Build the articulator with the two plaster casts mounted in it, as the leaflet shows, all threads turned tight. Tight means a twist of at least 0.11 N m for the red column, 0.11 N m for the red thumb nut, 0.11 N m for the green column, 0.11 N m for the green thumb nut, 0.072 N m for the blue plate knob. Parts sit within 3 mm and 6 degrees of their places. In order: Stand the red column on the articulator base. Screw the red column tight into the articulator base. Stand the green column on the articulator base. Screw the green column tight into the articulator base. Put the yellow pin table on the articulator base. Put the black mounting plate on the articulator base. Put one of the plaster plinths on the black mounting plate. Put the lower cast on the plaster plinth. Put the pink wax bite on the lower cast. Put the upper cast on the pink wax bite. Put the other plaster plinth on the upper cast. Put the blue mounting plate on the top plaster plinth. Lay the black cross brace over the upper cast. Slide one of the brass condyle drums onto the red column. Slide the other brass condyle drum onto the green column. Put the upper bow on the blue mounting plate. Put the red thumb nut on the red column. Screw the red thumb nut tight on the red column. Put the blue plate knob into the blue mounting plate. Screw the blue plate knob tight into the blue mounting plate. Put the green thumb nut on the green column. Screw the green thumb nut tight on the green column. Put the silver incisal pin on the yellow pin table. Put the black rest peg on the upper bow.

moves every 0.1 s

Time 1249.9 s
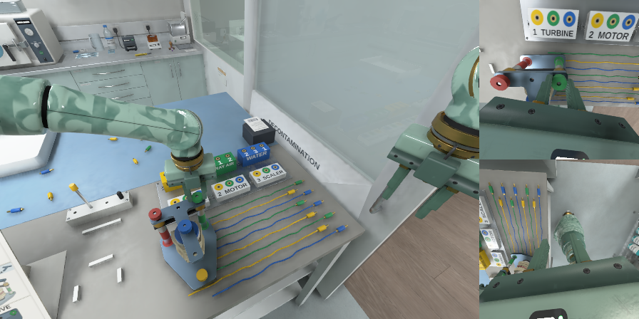C542 R572574303500600500565500424041e631521260 L473612334500600499597500524027e415528303 E500542

hold
L501500500500513500494
L501500500500535500500e496507500
L500500500501550499500
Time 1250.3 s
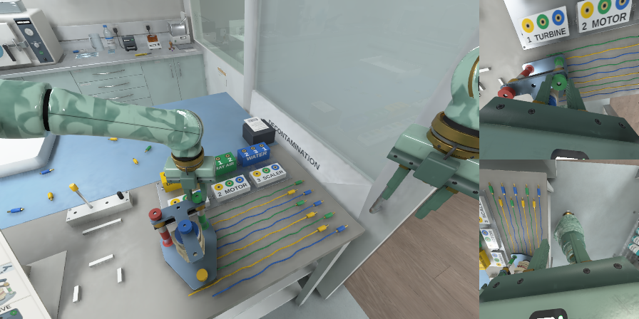C542 R572575303500600500565500424041e631521260 L473612334500600499599500490027e415529303 E500542

L500500499500555499500
L500500499500556500500
L500500500500555500500
L500500500500554500500
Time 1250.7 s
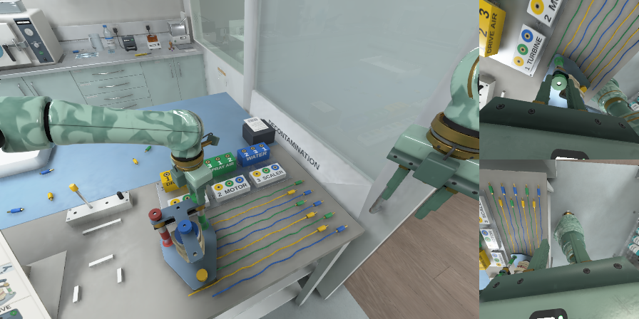C542 R572575303500600499565500424041e631521260 L473612334500600499557500418027e412536303 E500542

L500500499500555500500
L500500500500554499500
L500500500500555499500
L500500500501554500500e498510499
